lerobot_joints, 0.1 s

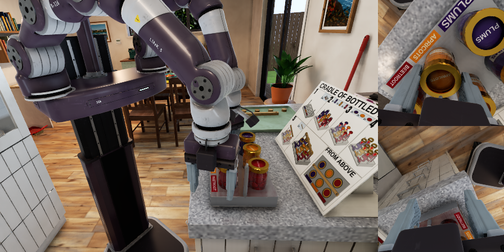R joints -13 54 16 63 0 47 81, 557 -71 176, -1 0 -100, -92 -38 1, 68. L joints -6 37 36 83 -3 28 170, 440 158 123, -8 3 -100, 32 95 1, 56. Torso joints 942. Base. Camera 760 -334 480, -63 65 -43, 73 68 -6
{"right_j1.pos": -13.4, "right_j2.pos": 53.7, "right_j3.pos": 16.1, "right_j4.pos": 63.4, "right_j5.pos": 0.2, "right_j6.pos": 47.2, "right_j7.pos": 80.7, "right_grip.pos": 72, "left_j1.pos": -5.5, "left_j2.pos": 37.4, "left_j3.pos": 36.5, "left_j4.pos": 83.1, "left_j5.pos": -3.2, "left_j6.pos": 27.5, "left_j7.pos": 169.8, "left_grip.pos": 60, "t1.pos": 941.6, "forward.pos": 0.0, "left.pos": 0.0, "turn_left.pos": 0.0}

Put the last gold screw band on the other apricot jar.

{"right_j1.pos": -13.3, "right_j2.pos": 53.8, "right_j3.pos": 16.0, "right_j4.pos": 63.3, "right_j5.pos": 0.1, "right_j6.pos": 47.3, "right_j7.pos": 80.7, "right_grip.pos": 72, "left_j1.pos": -4.8, "left_j2.pos": 34.9, "left_j3.pos": 38.7, "left_j4.pos": 85.7, "left_j5.pos": -0.8, "left_j6.pos": 20.9, "left_j7.pos": 167.0, "left_grip.pos": 50, "t1.pos": 941.6, "forward.pos": 0.0, "left.pos": -0.1, "turn_left.pos": 0.0}
